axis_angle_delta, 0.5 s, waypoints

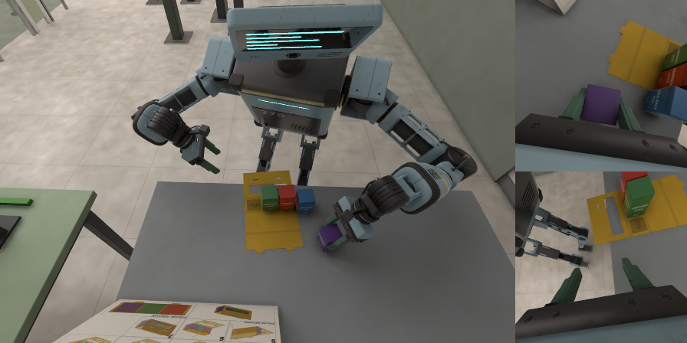R 392 -168 101, -21 52 -83, 93 37 0, 73. L 524 232 55, 29 -46 -84, -84 -54 0, 50. Base. Camera 861 142 747, -57 -20 -79, -31 95 -2

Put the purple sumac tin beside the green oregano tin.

right position: 0.0 0.0 0.0
left position: -1.0 -3.9 5.1; rotation: 0.03 -0.27 0.96 0.6; gripper: 4.0
base: 0.0 0.0 0.0
